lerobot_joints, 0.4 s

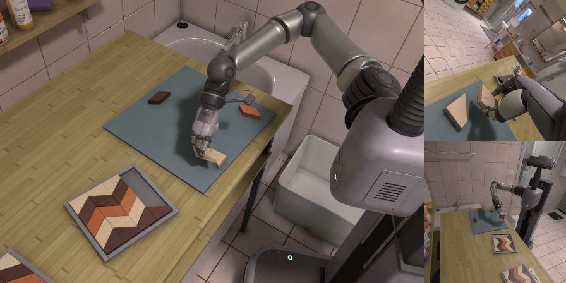R joints 103 63 70 117 -62 -43 -39, 423 -67 868, 2 11 -99, 18 98 11, 14, tips 13 20 104, 12 56 105, 5 37 54, -8 34 49. Torso joints 687. Base. Camera 350 564 1618, 6 -66 -75, -98 -18 8
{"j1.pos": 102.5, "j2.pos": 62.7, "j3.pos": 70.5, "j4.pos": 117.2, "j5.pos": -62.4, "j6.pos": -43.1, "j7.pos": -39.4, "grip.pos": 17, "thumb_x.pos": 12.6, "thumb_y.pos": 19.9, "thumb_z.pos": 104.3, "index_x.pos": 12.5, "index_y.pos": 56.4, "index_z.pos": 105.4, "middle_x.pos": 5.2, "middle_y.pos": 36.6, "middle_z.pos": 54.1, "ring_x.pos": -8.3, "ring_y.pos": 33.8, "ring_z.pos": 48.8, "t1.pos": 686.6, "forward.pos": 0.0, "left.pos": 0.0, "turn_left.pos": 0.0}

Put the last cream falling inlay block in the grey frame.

{"j1.pos": 90.7, "j2.pos": 38.2, "j3.pos": 81.2, "j4.pos": 88.1, "j5.pos": -43.0, "j6.pos": -52.9, "j7.pos": -67.6, "grip.pos": 1, "thumb_x.pos": 13.5, "thumb_y.pos": 32.1, "thumb_z.pos": 101.5, "index_x.pos": 14.7, "index_y.pos": 45.3, "index_z.pos": 102.3, "middle_x.pos": 5.2, "middle_y.pos": 37.6, "middle_z.pos": 52.7, "ring_x.pos": -8.3, "ring_y.pos": 34.8, "ring_z.pos": 48.1, "t1.pos": 686.6, "forward.pos": 0.0, "left.pos": 0.0, "turn_left.pos": 0.0}
